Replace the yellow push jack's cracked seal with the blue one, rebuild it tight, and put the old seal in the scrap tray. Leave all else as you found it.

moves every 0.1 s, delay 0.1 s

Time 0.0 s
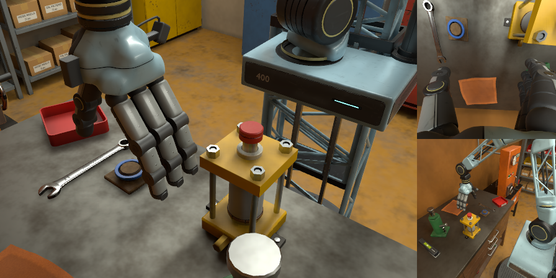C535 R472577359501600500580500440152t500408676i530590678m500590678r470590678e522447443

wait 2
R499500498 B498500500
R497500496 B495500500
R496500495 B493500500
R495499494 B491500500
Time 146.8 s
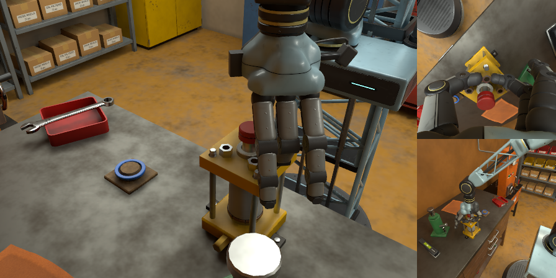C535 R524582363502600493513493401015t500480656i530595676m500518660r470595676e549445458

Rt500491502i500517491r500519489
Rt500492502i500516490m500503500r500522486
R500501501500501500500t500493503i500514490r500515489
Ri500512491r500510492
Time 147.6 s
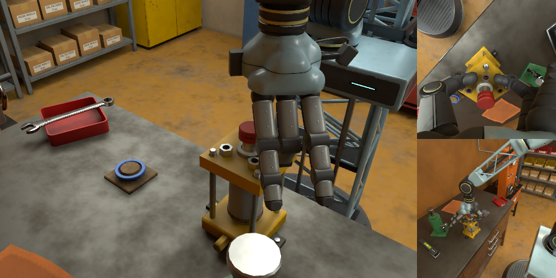C535 R524582363502600494512493401030t500471657i530623658m500524660r470622660e549445458

R502480501i500501499r500502498
R505471501t500503500
R506471500t500505498r500501499
R505477500t500505498
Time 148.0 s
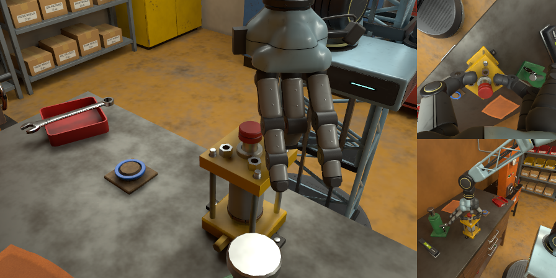C535 R525573364502600493512493401031t500470660i530624657m500524660r470623659e552444462

R503484500
R502491500
R501496501
hold
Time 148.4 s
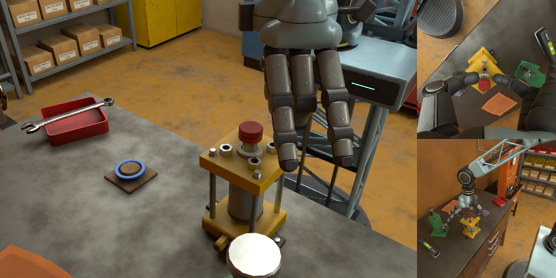C535 R527567364502600493512493401027t500474658i530625657m500524660r470623658e556442465

R500499500
hold
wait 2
Rt500498503i500499501m500502503r500500499
Rt500485513i500491508m500516514r500493506
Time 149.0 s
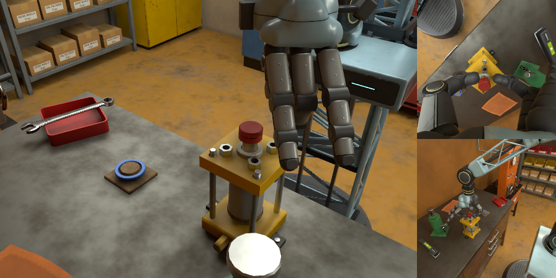C535 R527567364502600493512493401027t500474658i530625657m500524660r470623658e556442465

Rt500460521i500479515m500540520r500486511
Rt500447516i500473517m500551515r500479513
Rt500449505i500477513m500544505r500475513
Rt500468498i500485507
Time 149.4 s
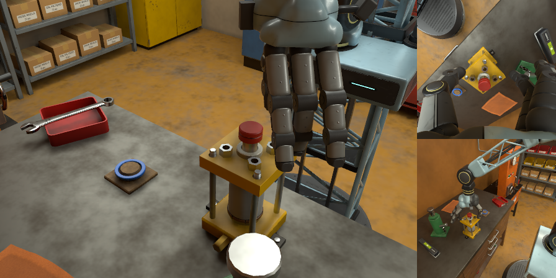C535 R527567364502600493512493401114t500432680i530602673m500569681r470604672e556442465

Rt500483497m500515498
Rt500494498
Rt500498499m500504499
R499501500500503500500t500503499i500495500m500496499r500495500
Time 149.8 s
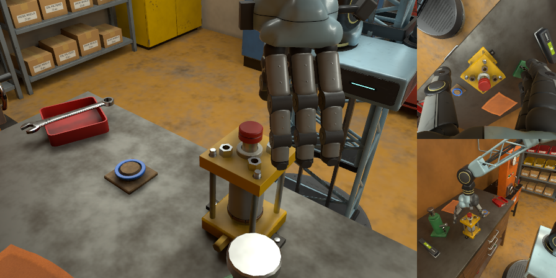C535 R527567364502600493512493401152t500408677i530591678m500591679r470591677e556442465

R497502500501508500500t500506499i500492500m500492499r500492500
R494504499502515500500t500509499i500490500m500490499r500490500
R490506498502522500500t500510499i500490500m500490499r500490500
R486509498502527500500t500509500i500490500m500490500r500490500
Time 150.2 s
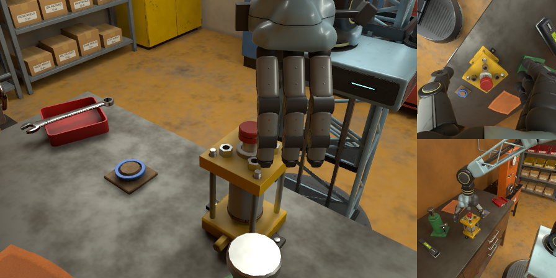C535 R525568363501600495497495400141t500416676i530581678m500580678r470581678e555443464

R482510498503532499500t500508500i500490500m500494500r500490500
R482510498503531499500t500507500i500495500m500494500r500495500
R485509498503527499500t500503500i500499500m500499500r500499500
R490506499502521500500t500504502i500495501m500493501r500495501
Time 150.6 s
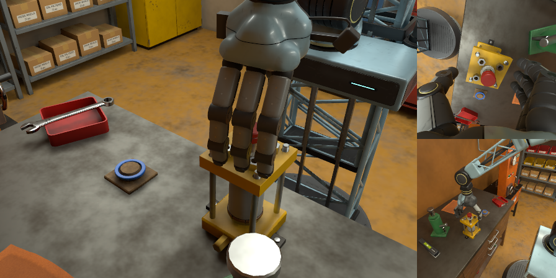C535 R518572363501600499456499410123t500426676i530571678m500571678r470571678e552445459

R494503499501514500500t500497499i500498500m500498500r500498500
R497502500500509500500t500500499i500498500
R499501500500505500500t500501499m500499500r500499500
R500500500500502500500t500516501i500492501m500492501r500492501
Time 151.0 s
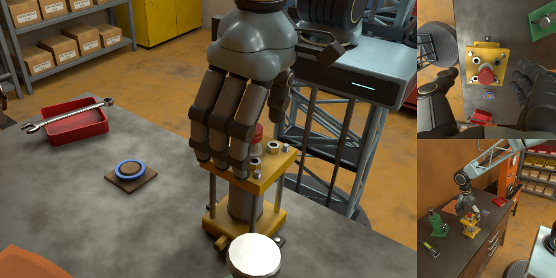C535 R516573362501600500439501421120t500425676i530569678m500569678r470569678e550446456

Rt500502500i500501500m500501500r500501500
Rt500500499i500502500m500502500r500502500
hold
hold
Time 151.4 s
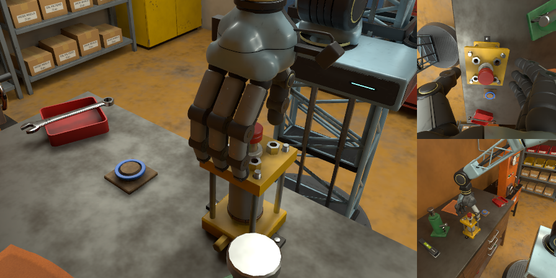C535 R516573362501600500438501421114t500430676i530568679m500568678r470568678e550446456

Rt500499500m500501500
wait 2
R499505501
R499511502
R499514502
R500513501
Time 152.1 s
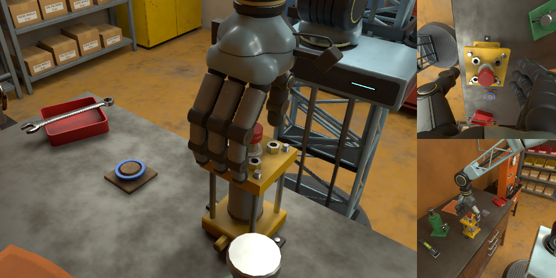C535 R516576363501600500439501421117t500429676i530569678m500569678r470569678e550446455

R500512500
R500511500
R500508501
R500504501
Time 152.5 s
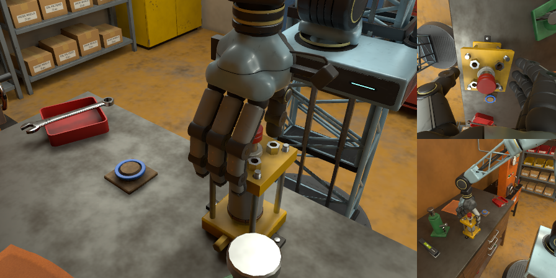C535 R515581363501600500439501421117t500429676i530569678m500569678r470569678e548447453

hold
hold
Rt500503500i500499500m500499500r500499500
R500500500t500506500i500496500m500496500r500496500
hold
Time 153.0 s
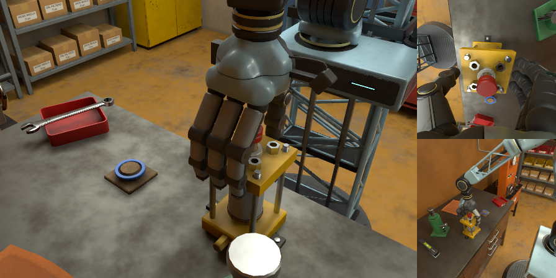C535 R516582363501600500439501421115t500430676i530569678m500568678r470568678e548447453

Ri500496500m500496500r500496500
Ri500496500m500496500r500496500
Rt500502500i500496500m500495500r500496500
Rt500502500i500496500m500495500r500496500
Rt500503500i500496500m500495500r500496500
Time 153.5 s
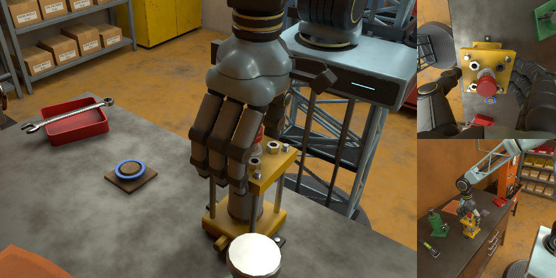C535 R516582363501600500439501421105t500434676i530563678m500562678r470563678e548447453

Rt500504500i500496500m500501500r500496500
Ri500501500m500501500r500501500
Rt500512501i500494500m500493500r500494500
Rt500527499i500486500m500485500r500486500
Rt500538496i500478499m500478499r500478499
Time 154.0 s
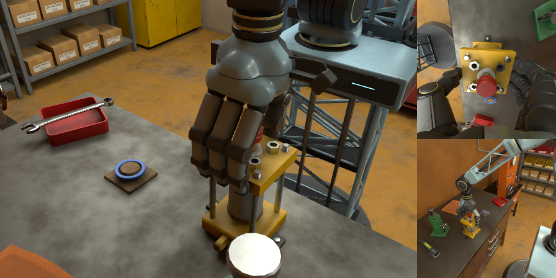C535 R516582363501600500439501421100t500438676i530561678m500561678r470560678e548447453

hold
Rt500539495i500477499m500477499r500477499
hold
Ri500478499m500478499r500478499
R500497500
R500494500
R500491500
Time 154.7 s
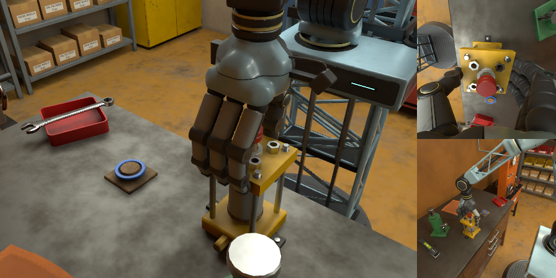C535 R515582363501600501439501421097t500438676i530559678m500559678r470559678e548447453

R500489500
R500486500
R500480501
R500475501
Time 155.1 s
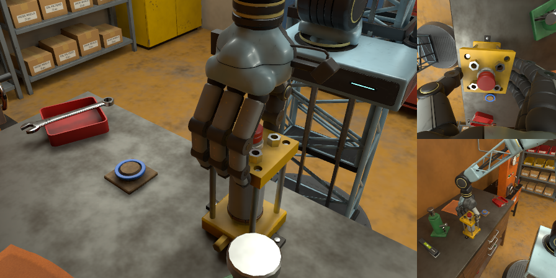C535 R515577363501600500439501421097t500438676i530559678m500559678r470559678e549447454

R500473500
R500474500
R500476500
R500480500
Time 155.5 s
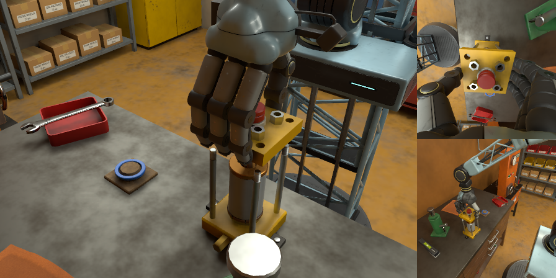C535 R515568363501600500439501421097t500438676i530559678m500559678r470559678e552445458

R500486501
hold
R500497500
R500498500
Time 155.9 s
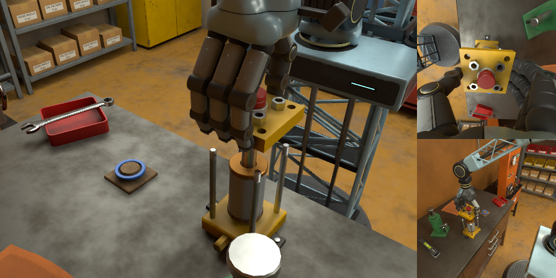C535 R515563363501600500439501421097t500438676i530559678m500559678r470559678e553444460

hold
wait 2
R506495495
R514494489
R526499480
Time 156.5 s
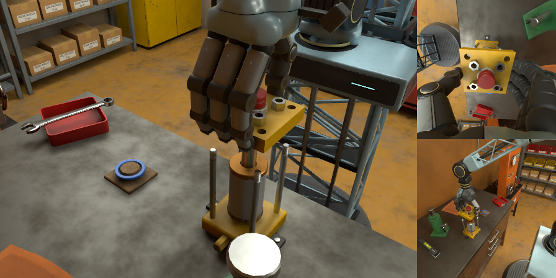C535 R516563362501600500439501421097t500438676i530559678m500559678r470559678e553444460

R534508474
R538518470e495509477
R539525470
R537532472
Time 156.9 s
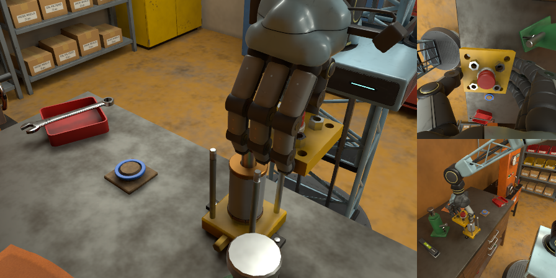C535 R529566353501600501439501421097t500438676i530559678m500559678r470559678e553446453

R534537475
R527544479
R520549484
R513552490
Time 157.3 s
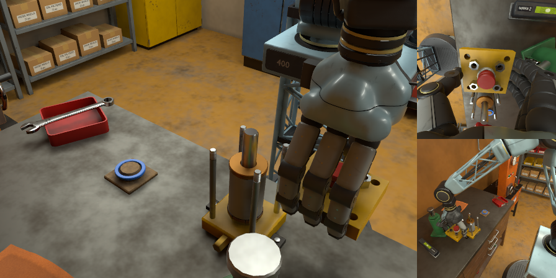C535 R542582342501600501439501421097t500438676i530559678m500559678r470559678e551452440

R508553495
R502547499
R500539500
R499526501
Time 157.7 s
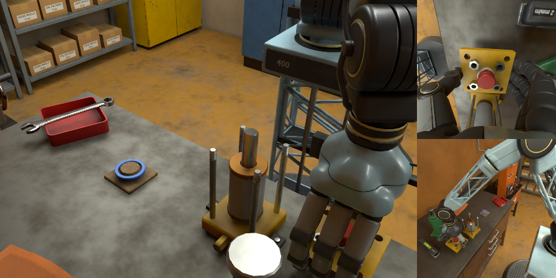C535 R547604339501600501439501421097t500438676i530559678m500559678r470559678e549460427

R499517502
R499511501
R500508501
R500505500
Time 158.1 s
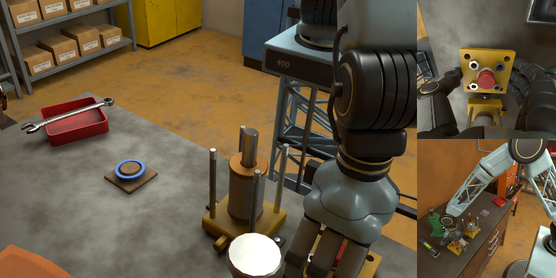C535 R546614339501600501438501421097t500438676i530559678m500559678r470559678e547463422

R500503500
hold
hold
R500503500t500520499i500489500m500489500r500489500
R499502500t500499500i500500501m500500501r500500501
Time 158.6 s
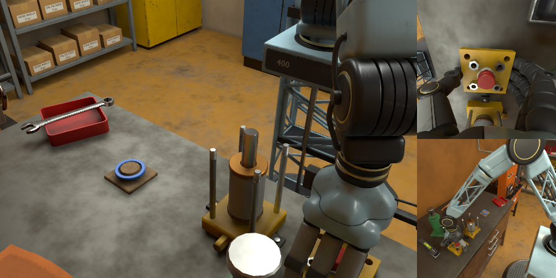C535 R546615339501600501439501421098t500438676i530559678m500559678r470559678e547464421

Ri500501500m500501500r500501500
Rr500501500
R500502501t500501500i500501500m500501500r500501500
Rt500500501i500501500m500501500r500502500
Rt500496500i500505500m500505500r500506500
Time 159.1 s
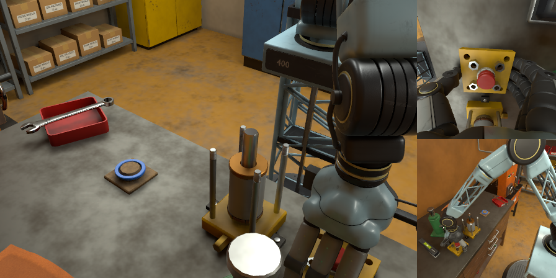C535 R546616339500600500439500421102t500435676i530561679m500561678r470560678e547464421

Rt500492500i500508500m500510500r500511500
Ri500508500m500512500r500512500
Rt500496500i500504500m500510499r500510499
Rm500504499r500507499
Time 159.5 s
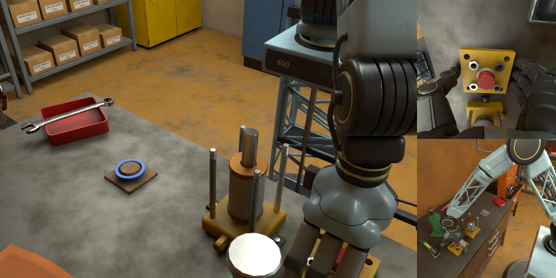C535 R546616339500600500439500421119t500429676i530569679m500571679r470571678e547464421

Rm500498500r500502500
Ri500500499m500496500r500496500
Rm500496500
R500500500r500496500
Rt500504500i500498500m500498500
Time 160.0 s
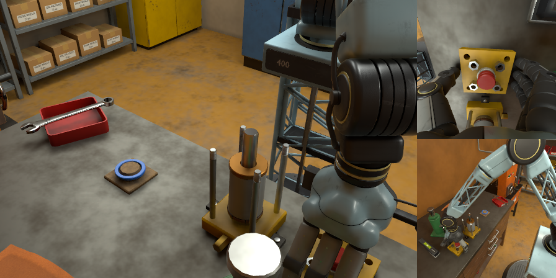C535 R546616339501600500439500421119t500429676i530569678m500570678r470571678e547464421

Rt500501500i500501500m500499500r500498500
R500499500i500501500
R500498500
R500497500
R500494500
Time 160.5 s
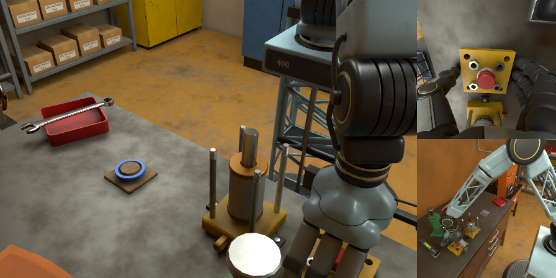C535 R546615339501600500439501421116t500430676i530569678m500569678r470569678e547464421

R500489500
R500482500
R500474501
R500471501
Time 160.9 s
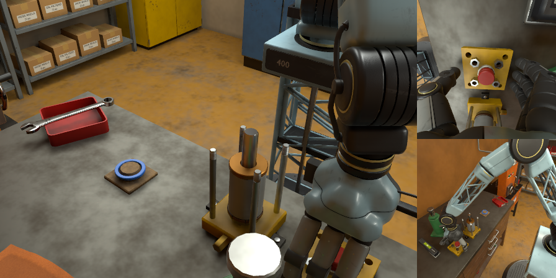C535 R546611339501600500439501421116t500430676i530569678m500569678r470569678e548462423

R500471500
R499477500
R499483500
R500491500
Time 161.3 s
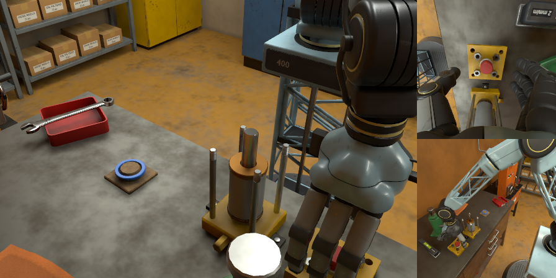C535 R546600339501600500439501421116t500430676i530569678m500569678r470569678e550458429

R500496500
hold
hold
hold
